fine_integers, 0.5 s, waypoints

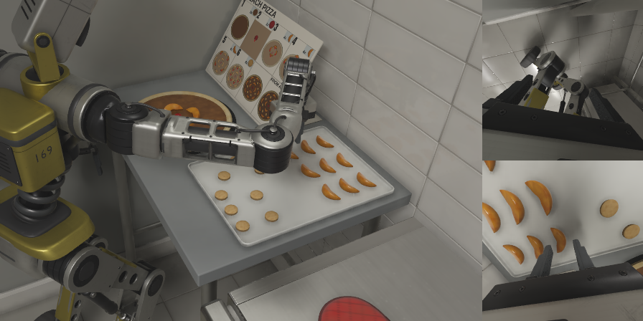R 448 -413 911, 0 0 -100, -81 58 0, 40. L 212 164 682, -6 -23 -97, 59 -79 16, 110. Base. Camera -603 -869 1722, 68 39 -62, 52 -85 4
44768,-41264,91068,14353,-27940,-66,4020,21168,16359,68174,27873,8984,-1849,11000,0,0,0

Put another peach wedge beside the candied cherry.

44948,-41502,87885,14148,-28049,15,4020,21164,16368,68171,27874,8981,-1850,11000,-19,0,-2
